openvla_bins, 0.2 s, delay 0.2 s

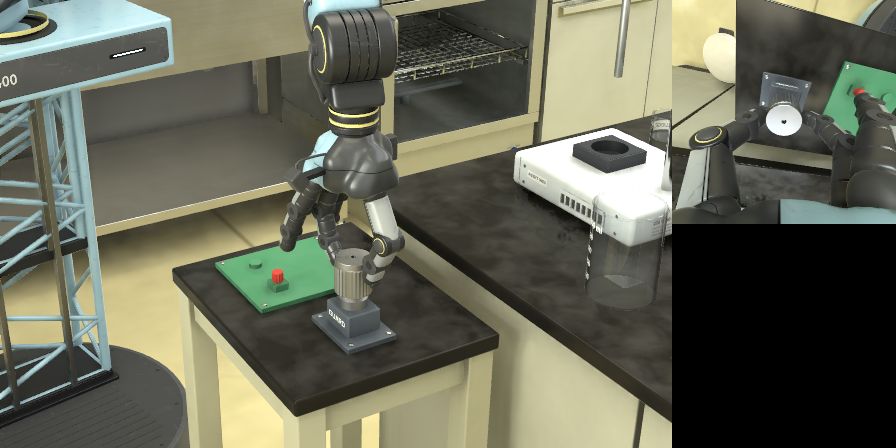R 23 44 1404, 1 89 45, -63 -34 70, 43, tips 0 -34 175, 30 99 175, 0 32 178, -30 94 176. Camera 763, -1 -89 -45

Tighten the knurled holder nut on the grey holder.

128 129 128 128 115 122 68 128 121 130 128 128 128 128 141 131 128 128 128
